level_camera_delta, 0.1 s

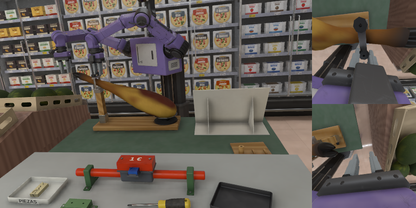R -605 210 1588, 0 100 -1, -98 0 18, 33. L -385 235 1550, 0 100 0, -90 0 44, 27. Base. Camera 1383, -3 29 96, 100 9 0

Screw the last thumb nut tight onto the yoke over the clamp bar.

R500500500 L501500500500529500494 B500500500
